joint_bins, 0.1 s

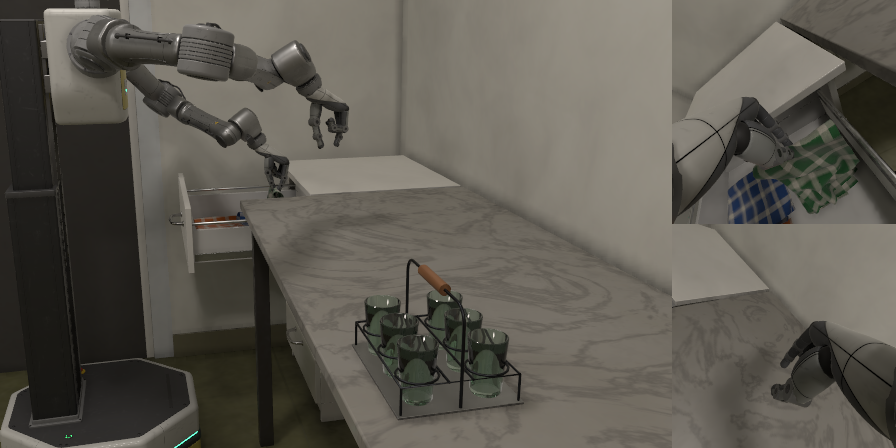R joints 59 76 -68 126 51 -56 58, 618 -263 1022, 0 0 -100, 96 29 0, 17, tips 15 27 134, 16 74 136, 7 47 80, -11 43 71. L joints 28 56 -60 112 21 -62 70, 579 279 792, -8 -1 -100, -100 -2 8, 0, tips 18 -46 134, 21 -61 136, 7 -48 68, -11 -47 60. Torso joints 770. Base. Camera 145 -2074 1319, 25 93 -26, 96 -26 0

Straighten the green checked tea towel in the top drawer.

128 128 128 128 128 128 128 43 128 128 128 128 128 128 128 128 128 128 128 128 128 128 128 128 128 128 128 0 128 128 128 128 128 128 128 128 128 128 128 128 128 128 128 128
